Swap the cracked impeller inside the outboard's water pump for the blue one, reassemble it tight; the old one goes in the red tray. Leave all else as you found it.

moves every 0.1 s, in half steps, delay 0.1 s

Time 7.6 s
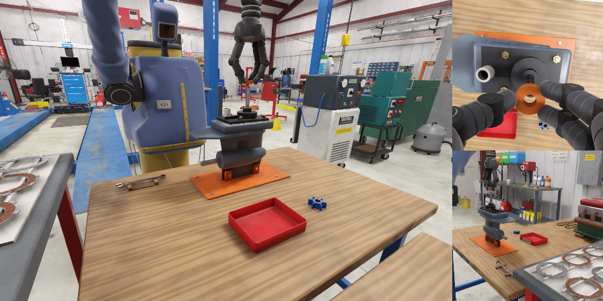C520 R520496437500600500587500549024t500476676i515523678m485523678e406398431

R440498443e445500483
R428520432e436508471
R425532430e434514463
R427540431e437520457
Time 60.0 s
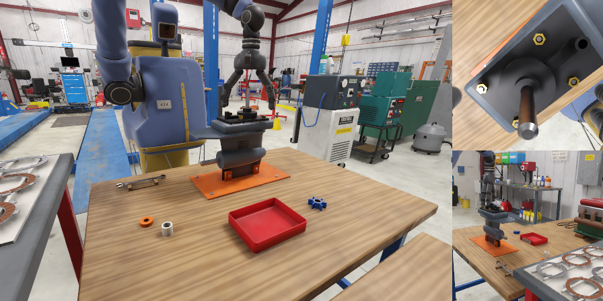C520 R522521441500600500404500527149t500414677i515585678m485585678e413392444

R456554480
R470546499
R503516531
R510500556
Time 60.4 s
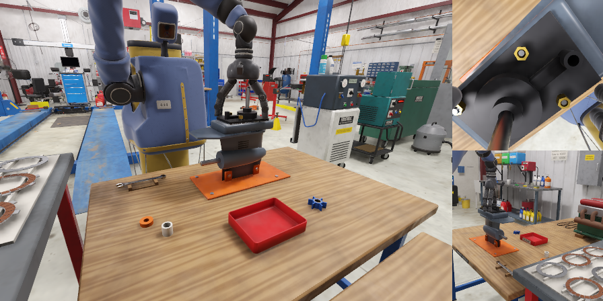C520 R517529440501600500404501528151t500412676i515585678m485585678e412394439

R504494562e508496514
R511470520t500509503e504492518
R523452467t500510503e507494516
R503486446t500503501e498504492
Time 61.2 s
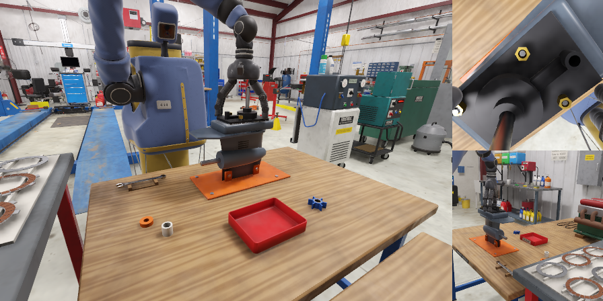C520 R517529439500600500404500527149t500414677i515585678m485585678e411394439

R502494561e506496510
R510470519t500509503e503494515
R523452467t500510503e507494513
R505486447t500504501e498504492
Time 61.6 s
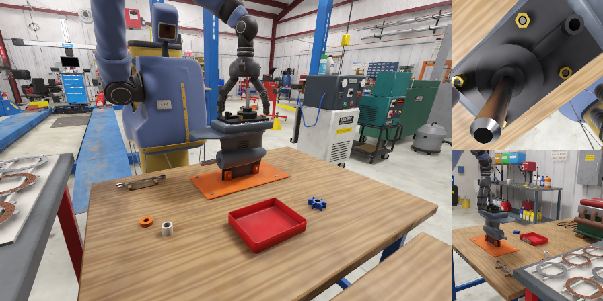C520 R520523443500600499404500527149t500414677i515585678m485585678e412393443

R473534462t500500501e489512471
R478540499t500498500e497512477
R502514533e513504498
R508500555e515498511
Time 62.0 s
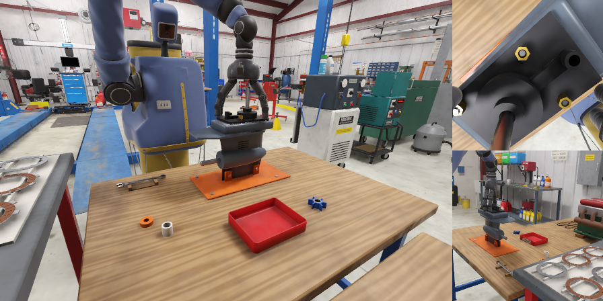C520 R517529439500600500404500527150t500413677i515585678m485585678e411394439

R502494561e507496511
R510470519t500510503e503492515
R522452469t500511503e505496512
R505486447t500504501e498504492
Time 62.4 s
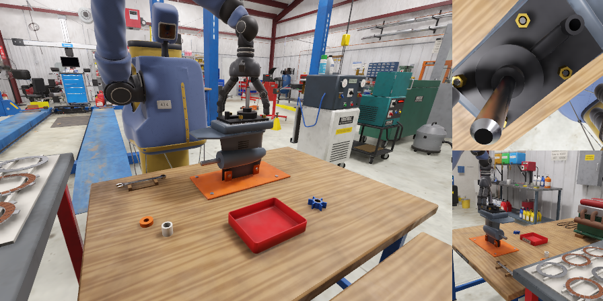C520 R520523443500600499404500527148t500414677i515585678m485585678e412393443

R473534462t500499500e489512471
R479538497t500498500e497512477
R502514533e513504498
R509500558e515498511
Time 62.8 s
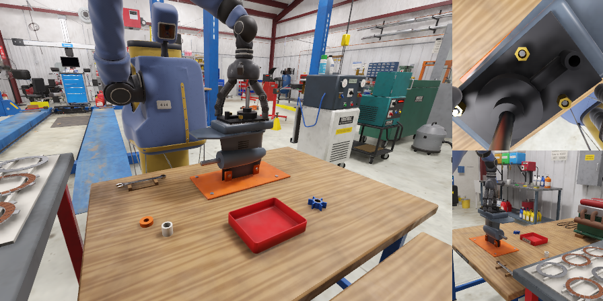C520 R517529439500600500404500527149t500413677i515585678m485585678e411394439

R502494561e507494511
R510470519t500510503e503494515
R523452467t500510503e505496512
R504486449e496504491
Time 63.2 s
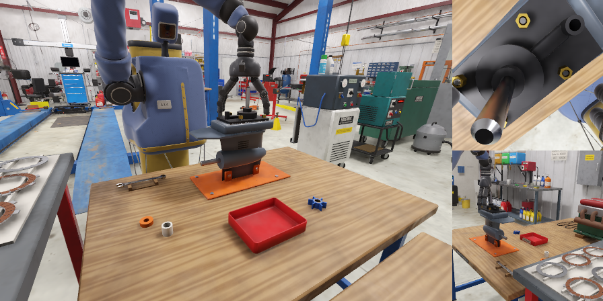C520 R519525445500600499404500527149t500413676i515585678m485585678e412393442

R473532462t500500501e489512471
R478538499t500498500e497512477
R502514533e513504498
R510500556e515498511
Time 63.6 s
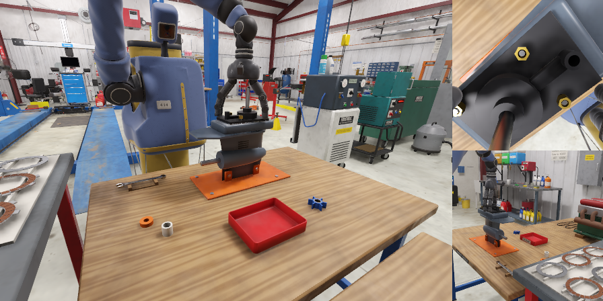C520 R517529440500600500404501528152t500411676i515585678m485585678e412394440

R502494561e507496513
R510470519t500510503e503492515
R524452470t500511503e505494512
R504486449t500506502e499504490
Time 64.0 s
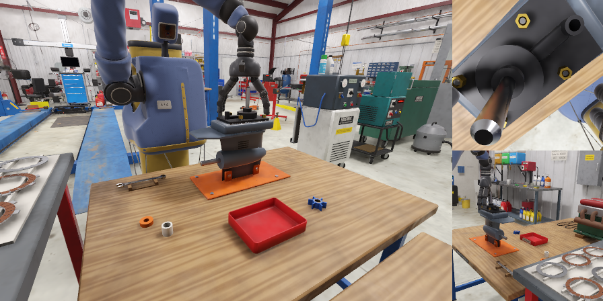C520 R519525445500600499404500527150t500413676i515585678m485585678e412393442

R473534462t500500501e489512471
R479538497t500498500e496510479
R502514533e512504500
R509500558e513498510
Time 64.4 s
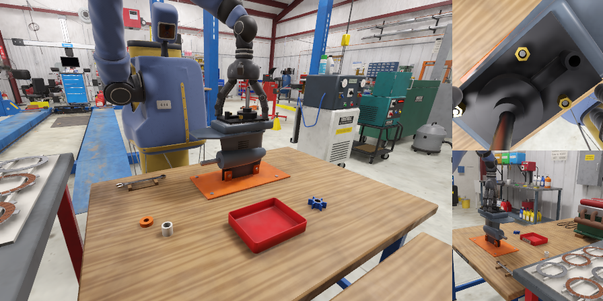C520 R517529440501600500404501528151t500411676i515585678m485585678e412394440

R502494561e507496511
R510468519t500510503e503492515
R522452469t500510503e505494512
R504486449t500506502e498504492
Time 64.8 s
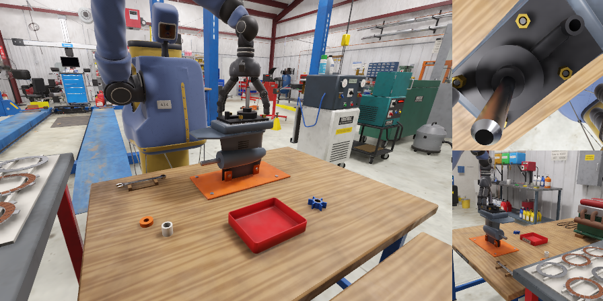C520 R519525445500600499404500527150t500413676i515585678m485585678e412393442

R473534462t500500501e489514471
R479538497t500498500e497512477
R502514533e513504498
R509500558e515498511
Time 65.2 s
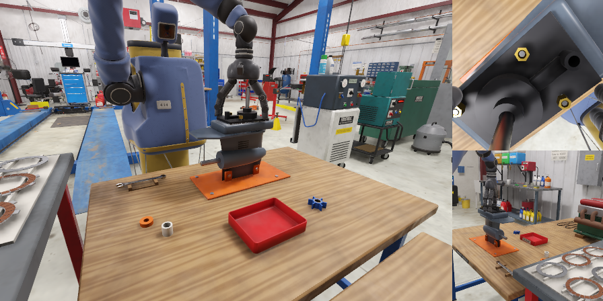C520 R517529439500600500404500527149t500413677i515585678m485585678e411394439

R504494562e507496513
R511468520t500510503e503492515
R527446472t500511503e507494516
R528456463t500506502e508496509
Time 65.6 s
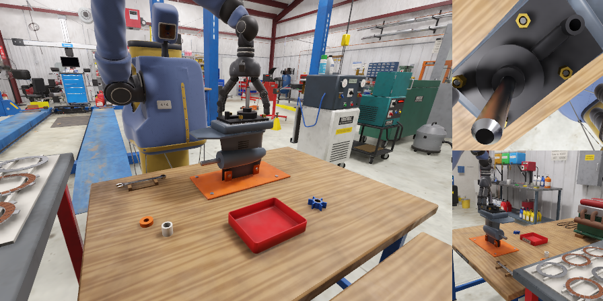C520 R520523443500600500404500527149t500414676i515585678m485585678e413393443

Rt500500501e507500504
Rt500498500
hold
hold
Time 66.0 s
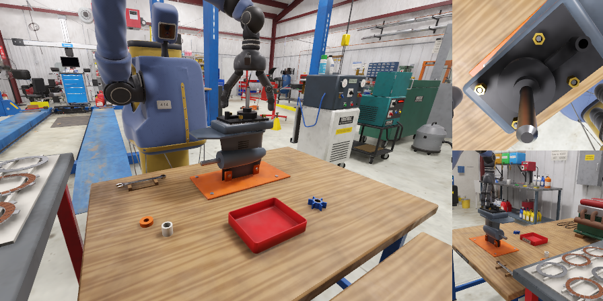C520 R522521441500600500404500527148t500414677i515585678m485585678e413393444

hold
R477526487
R457550478
R471542498
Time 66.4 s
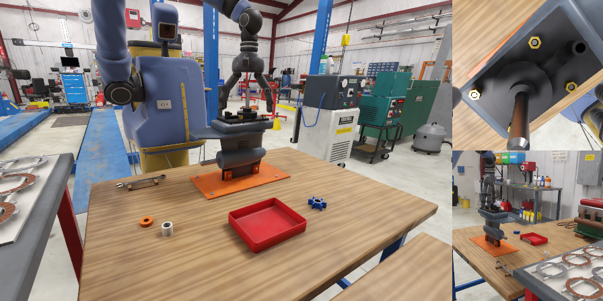C520 R518526438500600500404500527149t500414677i515585678m485585678e411394440

R503514531
R510500556e515498513
R504494562e507494516
R511470520t500510503e505492516
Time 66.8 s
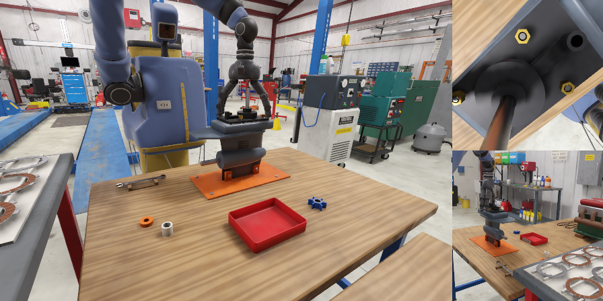C520 R518528446500600500404500528152t500406674i515585678m485585678e412394441

R524452470t500511504e505494512
R505486447t500506502e497504489
R472534461t500501500e489512471
R477538496t500498499e497512477
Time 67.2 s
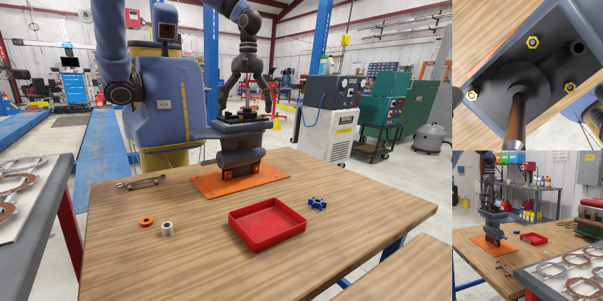C520 R518527438500600500404500527146t500416677i515585678m485585678e411394440

R502514533e512504500
R510498556e515498511
R504494562t500501501e507496511
R511470522t500509504e503492515
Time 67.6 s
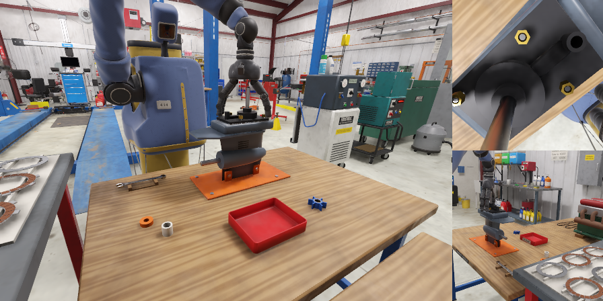C520 R518528445500600500404500528152t500405673i515585678m485585678e413394441

R523452472t500511504e504494514
R504484449t500507503e498504492
R473534462t500501500e489512471
R479540497e497512477
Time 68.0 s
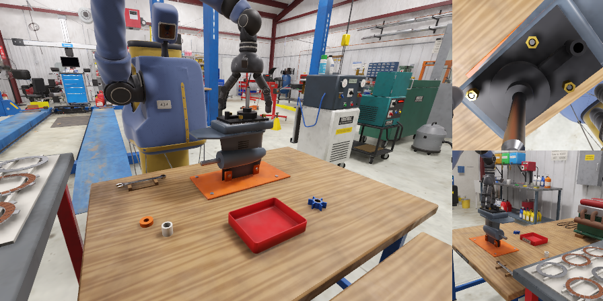C520 R519525439500600500404500527147t500416678i515585678m485585678e412393442

R503514531t500498499e513504498
R510498556e515498511
R501494563e507494513
R511470522e503492515
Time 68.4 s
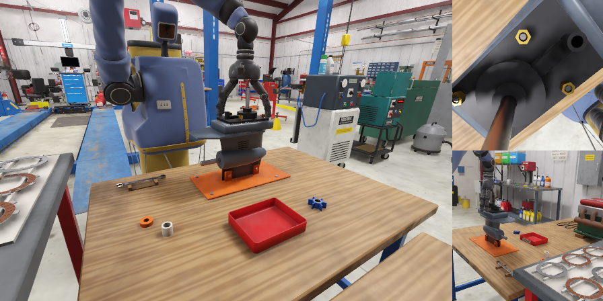C520 R518528446500600500404500528152t500406674i515585678m485585678e413394441

R524452470t500510504e505494512
R505484447t500506502e498504492
R472534461t500501500e488512473
R478538499
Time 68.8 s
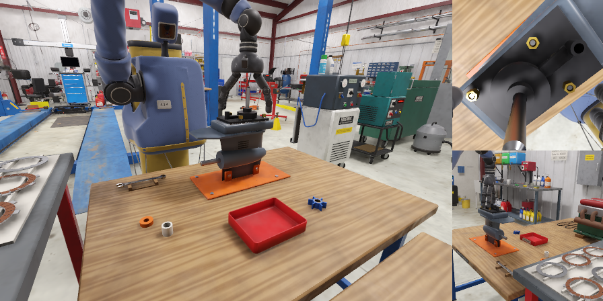C520 R518527438500600500404500527147t500415677i515585678m485585678e411394440

R502514533
R510498556t500499500
R502494561
R511470522t500509504
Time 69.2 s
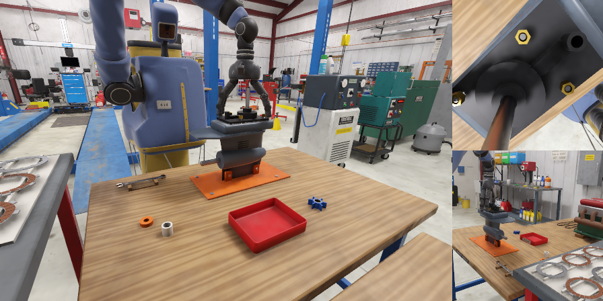C520 R518528444500600500404500529152t500404673i515585678m485585678e412394440

R523452472t500511504e506494515
R502486448t500507502e496502495
R472534461t500501500e487510474
R477538496t500498500
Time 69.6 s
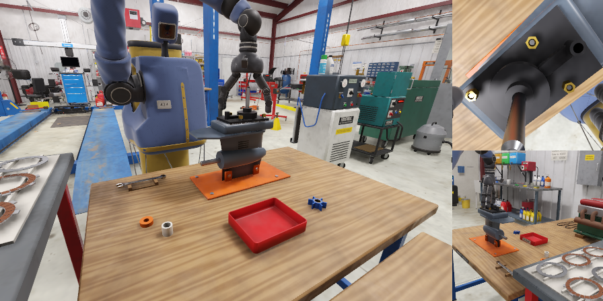C520 R517527438500600500404500527147t500416677i515585678m485585678e411394440

R505514532
R514500556t500499500
R508496567
R501474551t500509503
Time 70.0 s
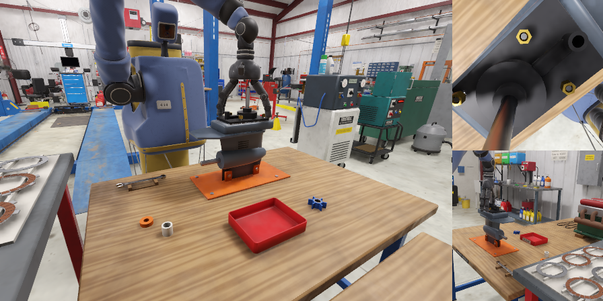C520 R519529444500600500404500529152t500405674i515585678m485585678e413394440

R500456516t500509503e489486519
R492462461t500502500e478494499
R482484423e473518455
R484520438e488532440
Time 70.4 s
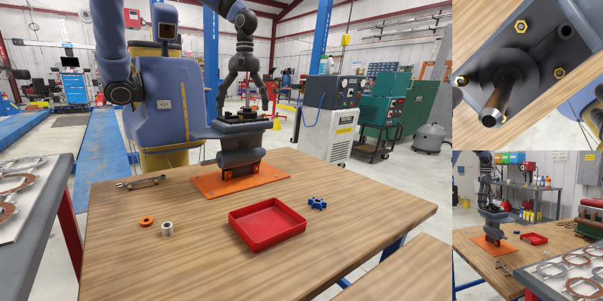C520 R516522440500600500404500527148t500415677i515585678m485585678e408393440

R496544479t500499500e510528458
R511536525e527514488
R522512547e529504505
R514498556e519498511
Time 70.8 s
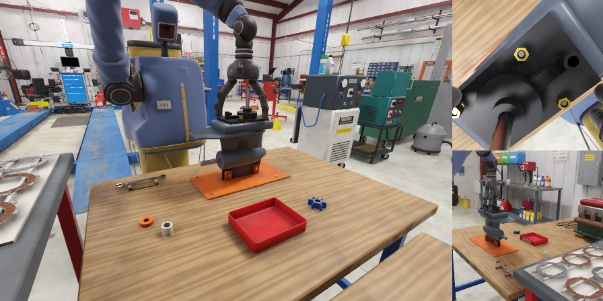C520 R517529439500600500404500527150t500412676i515585678m485585678e411397435

R502496561e510498510
R499474543t500509503e497490514
R502456513t500506502e489488515
R495462460t500501500e477492501
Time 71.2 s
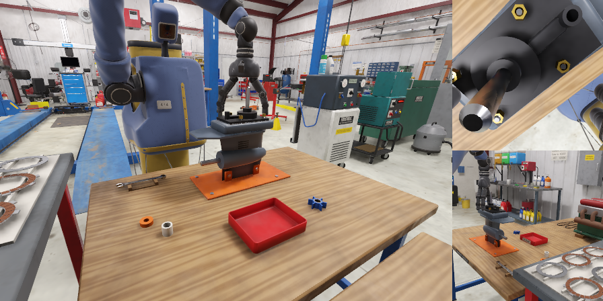C520 R518525448500600499404500527149t500414677i515585678m485585678e413396438

R482486423e473502482
R483520437t500499500e486512472
R494544483e512518475
R512536523e527514490
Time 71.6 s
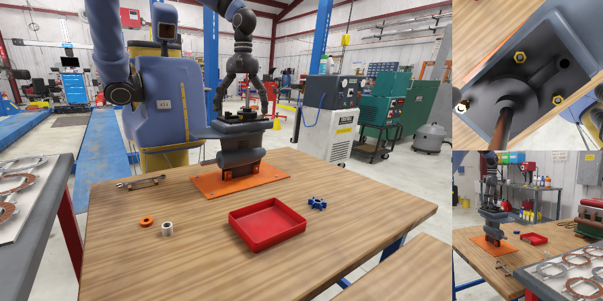C520 R515525437500600500404500527149t500414677i515585678m485585678e408395436

R521512544e528506504
R514498556e517500510
R500494562e507496511
R492466546t500509503e490486517
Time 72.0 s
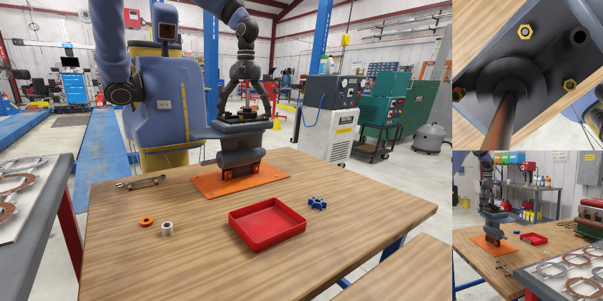C520 R518528447500600500404500527152t500409675i515585678m485585678e413396437

R494442522t500507502e478480522
R501452507t500501500e485486514
R503480502e498498503
Re504502498
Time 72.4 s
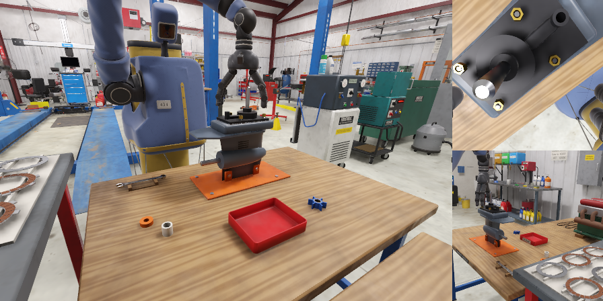C520 R517520449500600500404500527148t500415677i515585678m485585678e409393440

hold
R502498501500498500500
R512498484500486500500
R524498461500474500500
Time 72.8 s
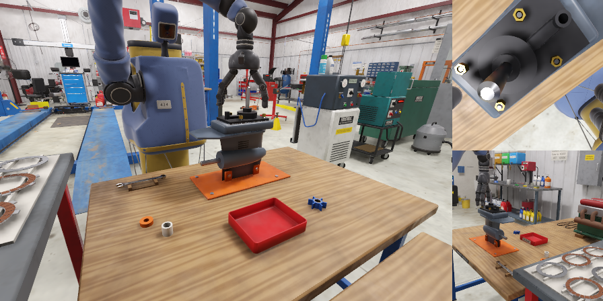C520 R518520448500600500403500525149t500414676i515585678m485585678e410393440

R530500451500468500500
R528500451500464500500e524502511
R517498470500444500500e517494523
R507496492501424498500e508486534
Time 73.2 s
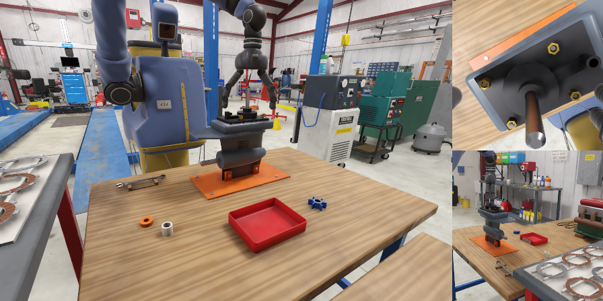C520 R523521438500600501400499500149t500414676i515585678m485585678e414394442

R501496503499414497500
R500498504498412499500
R501498503500410500500
R501498503502412501500
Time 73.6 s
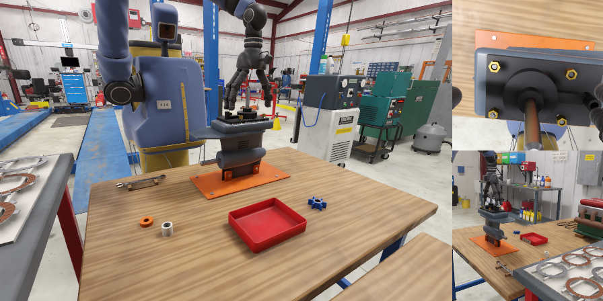C520 R524520438500600500419500442149t500414676i515585678m485585678e415390450

R500498500501414498500
R501498503501418498500e504494514
R501498503500446500500e503502495
R501498503500478500500
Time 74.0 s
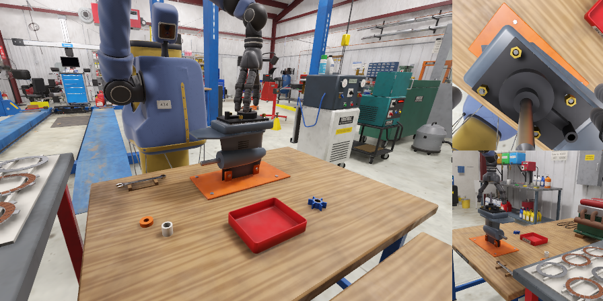C520 R524520438500600500466500406149t500414676i515585678m485585678e416388456

hold
hold
R516530479e523532447
R524556461e536558403
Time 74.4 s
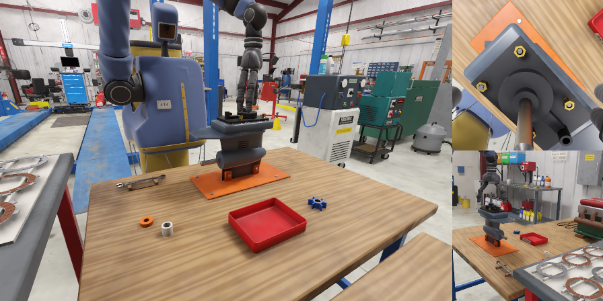C520 R525522437500600500470500405149t500414676i515585678m485585678e417390452

R503552474e513554404
R472518505e475526438
R447496516e455504465
R442492509
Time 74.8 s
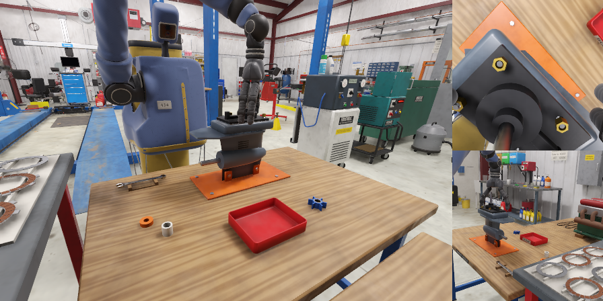C520 R524529434501600501468501405152t500407674i515585678m485585678e417397439

R486470513t500509504
R539454524t500508503
R559486506t500502501
R543532476t500499500
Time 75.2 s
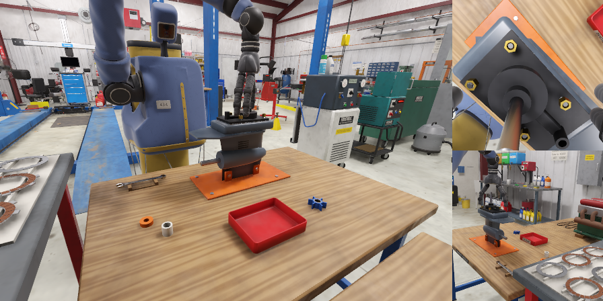C520 R523523436501600500469501405147t500415677i515585678m485585678e413395439

R503540479
R469516503
R445496512
R443492507t500504501
